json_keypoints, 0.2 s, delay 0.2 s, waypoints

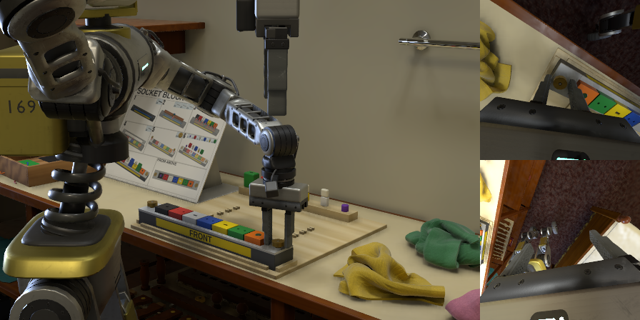R 313 -345 1229, 0 0 -100, 0 -100 0, 110. L 349 196 845, 0 0 -100, -91 42 -1, 34. Base. Camera 273 -1180 1361, 0 97 -24, 100 0 0
{"right": {"points": [312.5, -345.3, 1348.7, 312.7, -280.3, 1228.7, 312.5, -410.3, 1228.7]}, "left": {"points": [348.2, 196.0, 965.2, 324.6, 207.1, 845.1, 373.1, 184.4, 845.4]}, "base": [0.0, 0.0, 0.000]}

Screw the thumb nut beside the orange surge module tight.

{"left": {"points": [347.9, 195.7, 965.1, 331.1, 188.8, 845.1, 365.0, 202.3, 845.2]}}
